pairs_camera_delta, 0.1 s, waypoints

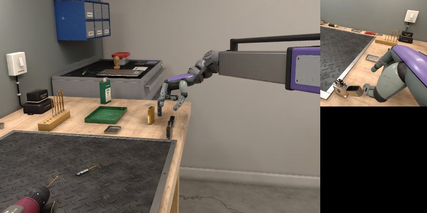R 29 -6 1026, -27 92 -27, -96 -24 12, 15, tips 15 24 122, 15 71 123, 6 36 87, -8 31 78, -19 32 71. Camera 368, 0 -96 -28

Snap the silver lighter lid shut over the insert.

position x=+2 y=+4 z=-5 rotation rx=-4.8 ry=+1.0 rz=-1.7 grip=-1 thumb thumb_x=+0 thumb_y=+0 thumb_z=+0 index index_x=-1 index_y=+0 index_z=+0 middle middle_x=+0 middle_y=+0 middle_z=+0 ring ring_x=+0 ring_y=+0 ring_z=-2 little little_x=+1 little_y=+0 little_z=+0
